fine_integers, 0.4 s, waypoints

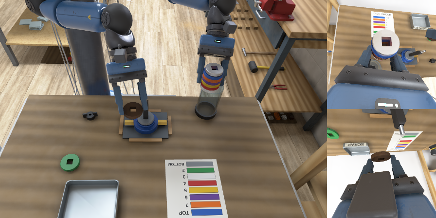R 596 -152 183, 60 -22 -77, 35 94 0, 52. L 652 79 203, 49 -51 -71, -71 -70 1, 53. Base. Camera 950 -356 653, -49 43 -76, 61 79 6
59646,-15204,18333,4349,24143,-1548,5235,65222,7879,20259,24504,-10196,10096,5271,0,0,0

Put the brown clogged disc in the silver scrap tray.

66003,-28366,11983,4340,24100,-1546,4177,65175,7874,20337,24505,-10194,10125,4218,8,4,2
